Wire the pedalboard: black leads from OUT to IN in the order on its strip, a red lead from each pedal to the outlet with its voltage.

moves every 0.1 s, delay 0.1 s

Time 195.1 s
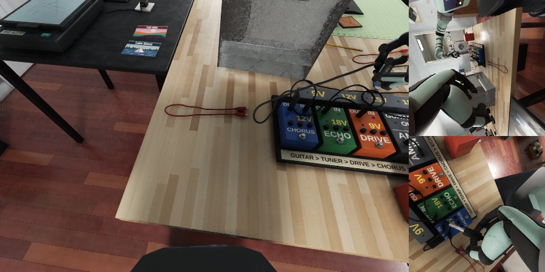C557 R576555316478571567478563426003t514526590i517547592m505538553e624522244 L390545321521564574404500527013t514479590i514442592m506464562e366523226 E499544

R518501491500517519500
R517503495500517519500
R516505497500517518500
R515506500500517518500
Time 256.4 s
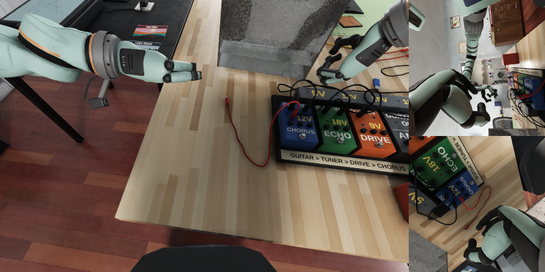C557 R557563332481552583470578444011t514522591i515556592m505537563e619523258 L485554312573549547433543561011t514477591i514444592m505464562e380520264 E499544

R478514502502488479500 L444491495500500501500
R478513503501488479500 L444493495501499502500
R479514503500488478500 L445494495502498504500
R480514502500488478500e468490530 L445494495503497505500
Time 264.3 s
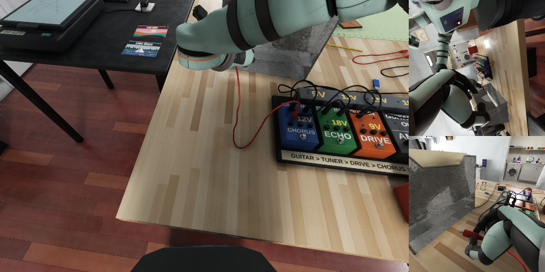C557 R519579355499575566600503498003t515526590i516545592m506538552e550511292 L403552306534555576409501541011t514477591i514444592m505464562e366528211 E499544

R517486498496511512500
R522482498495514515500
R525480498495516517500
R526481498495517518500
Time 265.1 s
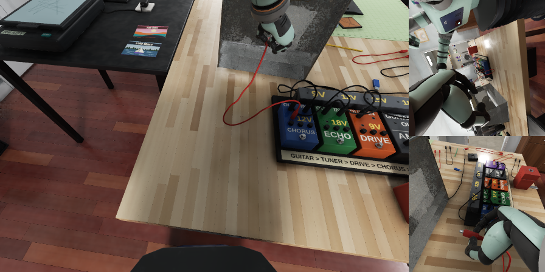C557 R537566354489581558579543456003t515526590i516545592m506538552e572508289 L403552306534555576409501541011t514477591i514444592m505464562e366528212 E499544

R526488498495517518500
R526490497494517518500
R526491497494517518500
R527493498495516518500
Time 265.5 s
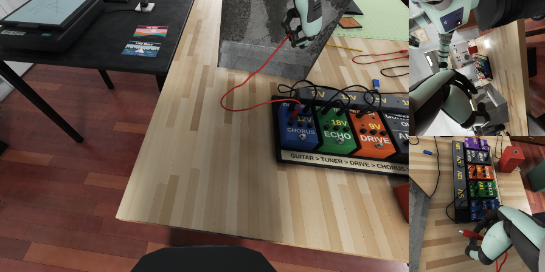C557 R548561353481581555550556434003t515526590i516545592m506538552e584510285 L403552306534555576409501541011t514477591i514444592m505464562e366528211 E499544

R527494497495516518500
R526496497494516518500
R526497497494517518500
R526499497495517518500
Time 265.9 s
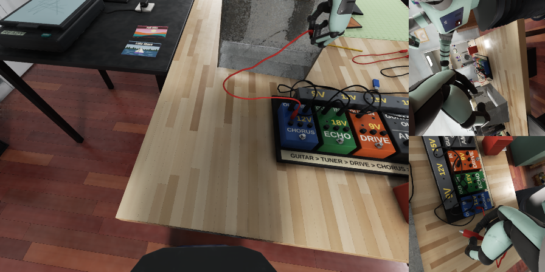C557 R559560352472579554515559421003t515526590i516545592m506538552e594514282 L403552306534555576409501541011t514477591i514444592m505464562e366528212 E499544

R525500497495516518500
R525502496494516518500
R526503496494517518500
R526505497495517518500
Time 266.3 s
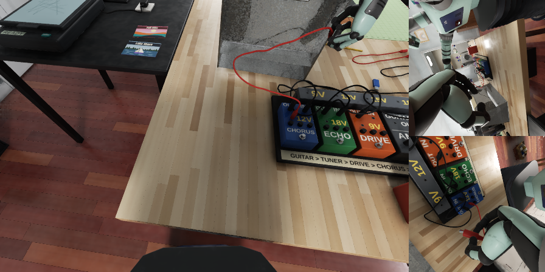C557 R570560351465575556478551417003t515526590i516545592m506538552e603520277 L403552306534555576409501541011t514477591i514444592m505464562e366528212 E499544

R525506497495516518500
R525508497495516518500
R525509496495517518500
R525510496495517518500
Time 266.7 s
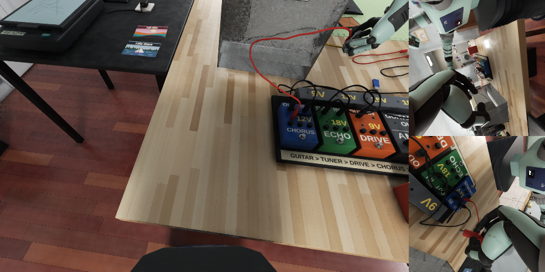C557 R581564351460569560445534424003t515526590i516545592m506538552e611526272 L403552306534555576409501541011t514477591i514444592m505464562e365528212 E499544

R525512496495516518500
R524514496495516518500
R523515497495516517500
R520518497495514515500
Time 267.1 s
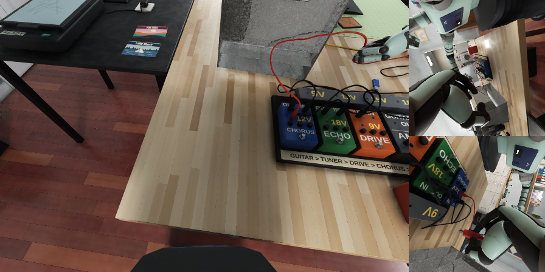C557 R593571350457562566419506442003t515526590i516545592m506538552e618535265 L403552306534555576409501541011t514477591i514444592m505464562e365528212 E499544

R516521497496511512500
R511521498498507508500
R506519498499504504500
R502514498500502502500
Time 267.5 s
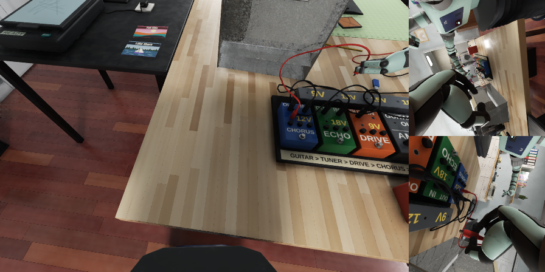C557 R598579349457559568413493451003t515526590i516545592m506538552e620540263 L403552306534556576409501541011t514477591i514444592m505464562e365528212 E499544

R499509499
R499504499
hold
hold
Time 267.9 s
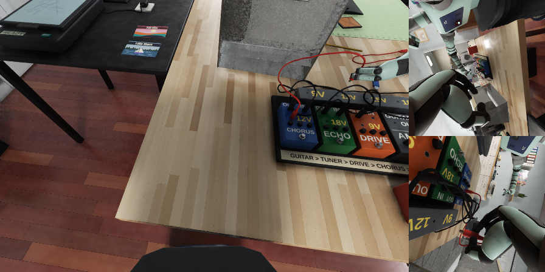C557 R598583349457559569413492452003t515526590i516545592m506538552e620542263 L403552306534556576409501541011t514477591i514444592m505464562e365528212 E499544

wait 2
R499498499
hold
R499498498
hold
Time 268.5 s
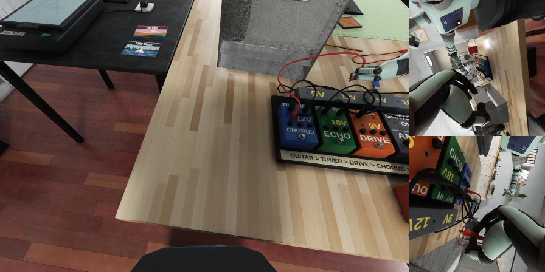C557 R598583349457559569413492452003t515526590i516545592m506538552e620542263 L403552306534556576409501541011t514477591i514444592m505464562e365528212 E499544

hold
hold
R500502499
R501506498
R503511497
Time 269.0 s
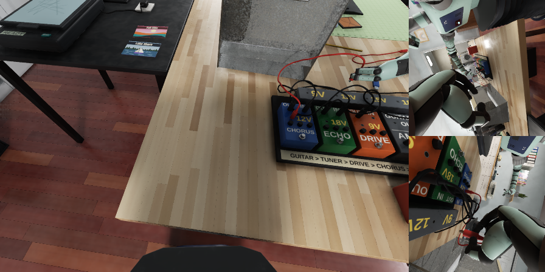C557 R598584349457559569413492452003t515526590i516545592m506538552e620543263 L403552306534556576409501541011t514477591i514444592m505464562e365528212 E499544

R504515497
R502515497
R501514498t500505498i501493497
R500509498
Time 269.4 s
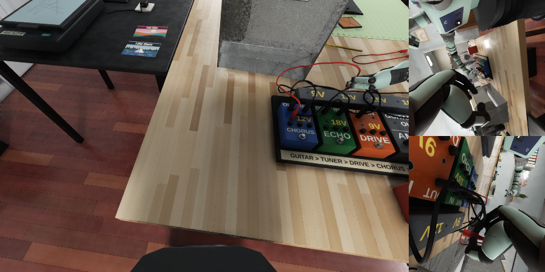C557 R599590348457559569413492452003t515526590i516545592m506538552e620545264 L403552306534556576409501541011t514477591i514444592m505464562e365528212 E499544

R500505498
R500501499
hold
hold
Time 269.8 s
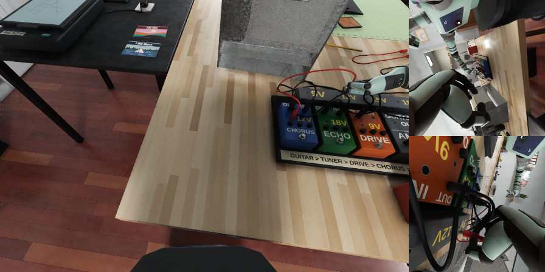C557 R599593348457559569413492452003t514526591i516545593m506538552e620547264 L403552306534556576409501541011t514477591i514444592m505464562e365528212 E499544

R499501498502500502500
R498504498503500503500
R497504499
R496503501
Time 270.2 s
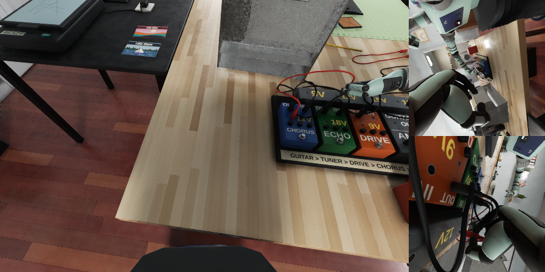C557 R598595348456556570413491452003t514526591i516545593m506538552e620548264 L403552306534556576409501541011t514477591i514444592m505464562e365528212 E499544

R496502501
R496502501
R497502500
R499502499
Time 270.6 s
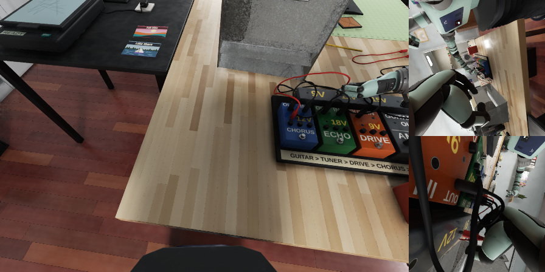C557 R597597349456556570413491452003t514526591i516545593m506538552e619549265 L403552306534556576409501541011t514477591i514444592m505464562e365528212 E499544

R500503498
R501504498t501507497i501492495
Rt502508496i502491494
Rt503509496i502490494
